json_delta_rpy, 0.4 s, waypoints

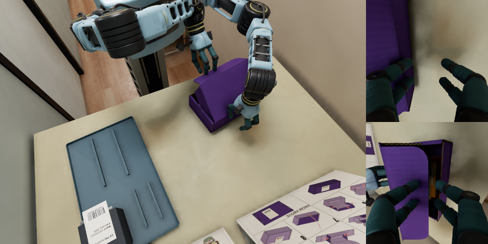R 342 64 166, 55 -5 -83, -83 8 -56, 25, tips 19 -20 131, 19 20 132, -19 20 132, -19 -25 131. L 561 53 80, 0 0 -100, 100 -9 0, 46, tips 19 30 131, 19 -31 132, -19 -31 132, -19 30 132. Base. Camera 716 -313 706, -40 26 -88, 60 80 -3

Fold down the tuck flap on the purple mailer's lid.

{"right": {"position": {"x": -6.4, "y": 0.6, "z": 42.9}, "rotation": {"roll": 0.6, "pitch": 8.6, "yaw": 0.0}, "grip": 0.54, "thumb": {"thumb_x": 0.0, "thumb_y": -18.6, "thumb_z": -0.4}, "index": {"index_x": 0.0, "index_y": 14.1, "index_z": -0.5}, "middle": {"middle_x": 0.0, "middle_y": 14.4, "middle_z": 0.0}, "ring": {"ring_x": 0.0, "ring_y": -9.8, "ring_z": 0.7}}, "left": {"position": {"x": -1.5, "y": -0.2, "z": -1.6}, "rotation": {"roll": -0.2, "pitch": -0.4, "yaw": 0.4}, "grip": 0.44, "thumb": {"thumb_x": 0.0, "thumb_y": -0.1, "thumb_z": 0.0}, "index": {"index_x": 0.0, "index_y": -2.6, "index_z": 0.0}, "middle": {"middle_x": 0.0, "middle_y": -4.5, "middle_z": 0.1}, "ring": {"ring_x": 0.0, "ring_y": -0.7, "ring_z": -0.6}}, "base": {"forward": 0.1, "left": 0.7, "turn_left": 0.0}}
